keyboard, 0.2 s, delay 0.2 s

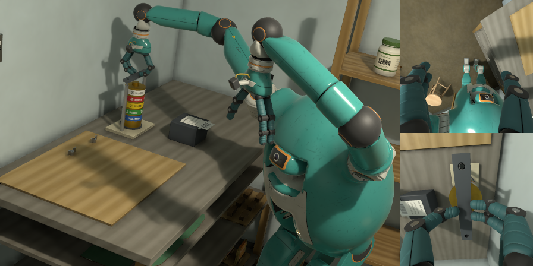R -122 756 2266, 0 100 2, -91 -1 41, 17, tips 0 -20 130, 12 14 131, -12 14 131. L 208 570 1443, 0 100 0, -54 0 84, 126, tips 0 75 145, 12 -74 147, -12 -74 147. Base. Camera 1774, 6 39 92, 99 -15 0

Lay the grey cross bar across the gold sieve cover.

R> x15
